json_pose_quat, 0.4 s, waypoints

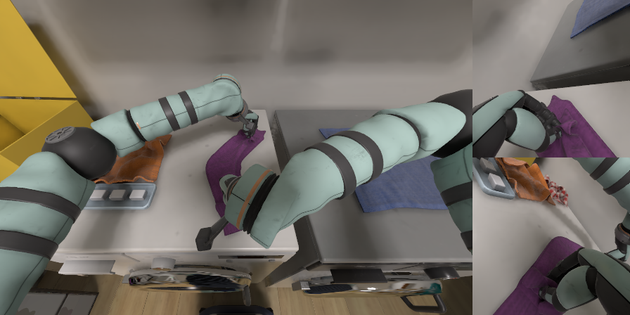R 414 14 114, 0 0 -100, 94 33 0, 0, tips 14 35 103, 17 48 105, 4 47 104. L 661 -43 115, 0 0 -100, -79 61 0, 0, tips 13 -38 102, 18 -47 104, 5 -46 104. Base. Head 0 30. Camera 241 0 460, 68 0 -74, 0 -100 0
{"right": {"position": [0.414, 0.014, 0.114], "rotation": [0.000, 0.578, 0.816, 0.002], "gripper": 0.000, "thumb": [0.014, 0.035, 0.103], "index": [0.017, 0.048, 0.105], "middle": [0.004, 0.047, 0.104]}, "left": {"position": [0.661, -0.043, 0.115], "rotation": [0.000, -0.439, 0.898, -0.001], "gripper": 0.000, "thumb": [0.013, -0.038, 0.102], "index": [0.018, -0.047, 0.104], "middle": [0.005, -0.046, 0.104]}, "base": [0.000, 0.000, 0.000], "head": [-0.001, 0.522]}

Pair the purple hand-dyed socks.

{"right": {"position": [0.414, 0.012, 0.109], "rotation": [0.000, 0.578, 0.816, 0.003], "thumb": [0.015, 0.054, 0.095], "index": [0.017, 0.034, 0.099], "middle": [0.004, 0.041, 0.102]}, "left": {"position": [0.661, -0.046, 0.110], "rotation": [0.000, -0.440, 0.898, -0.001], "thumb": [0.015, -0.052, 0.096], "index": [0.017, -0.035, 0.100], "middle": [0.004, -0.042, 0.103]}}
